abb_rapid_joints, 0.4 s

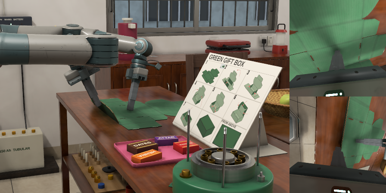R joints 89 21 -92 126 63 -94 12, 541 -25 57, 43 2 -90, 90 4 43, 0. L joints 90 9 -98 54 113 -87 44, 691 18 18, -27 -18 -95, 4 -98 18, 0. Torso joints 554. Camera 174 -1673 439, 32 93 -21, 95 -32 0
T_ROB_R: MoveAbsJ [89.1,21.3,-92.3,125.5,62.8,-93.5,11.6], vmax, fine, tool0;
T_ROB_R: g_MoveTo 0.0;
T_ROB_L: MoveAbsJ [89.5,9.2,-98.2,54.0,113.0,-87.1,43.9], vmax, fine, tool0;
T_ROB_L: g_MoveTo 0.0;
Set_torso [554.4];

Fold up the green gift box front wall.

T_ROB_R: MoveAbsJ [87.2,21.4,-97.1,120.5,45.2,-89.9,9.7], vmax, fine, tool0;
T_ROB_R: g_MoveTo 0.3;
T_ROB_L: MoveAbsJ [88.6,9.0,-98.5,53.9,113.1,-87.1,43.7], vmax, fine, tool0;
T_ROB_L: g_MoveTo 0.4;
Set_torso [553.4];
